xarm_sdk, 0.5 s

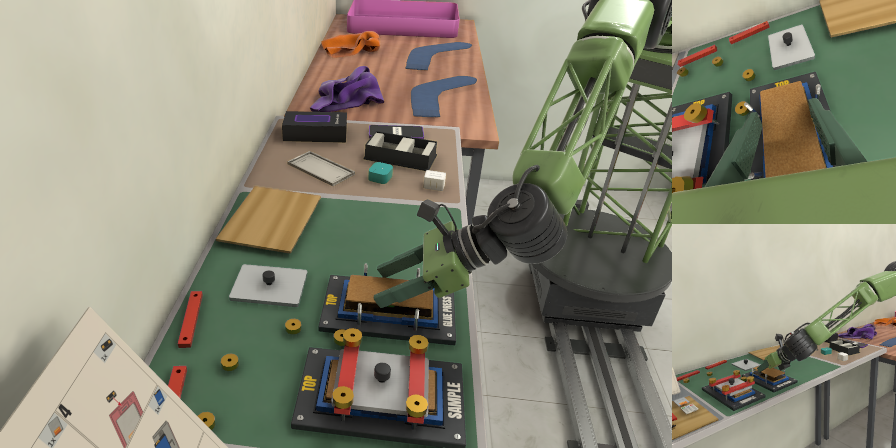R 1248 87 871, 52 -64 -57, -78 -63 -1, 61. Base. Camera 1780 542 1470, -57 -60 -57, -73 69 0
arm.set_servo_cartesian([1247.7, 87.2, 871.1, -179.4, -55.3, -51.7])
arm.set_gripper_position(500)
base.move(0.0, 0.0, 0.0)

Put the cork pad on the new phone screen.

arm.set_servo_cartesian([1248.5, 86.7, 855.7, -179.3, -55.4, -51.8])
arm.set_gripper_position(478)
